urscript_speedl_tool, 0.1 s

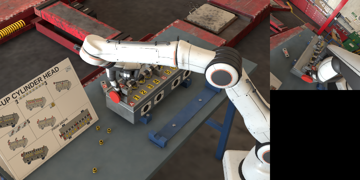R -53 975 1070, 1 100 0, 67 -1 74, 6, tips 22 47 176, 24 84 178, 9 64 89, -15 61 80, -31 59 73. Base. Camera 1178, 0 68 73, 100 0 0

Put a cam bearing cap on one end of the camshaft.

speedl(in_tool([0.000, 0.000, 0.000, 0.00, 0.00, 0.00]), a=5)
rq_move(255)
set_thumb([-0.010, -0.090, 0.030])
set_index([-0.010, 0.100, 0.040])
set_middle([0.000, 0.000, 0.000])
set_ring([0.000, 0.000, 0.000])
set_little([0.000, 0.000, 0.000])
set_base([0.000, 0.000, 0.00])
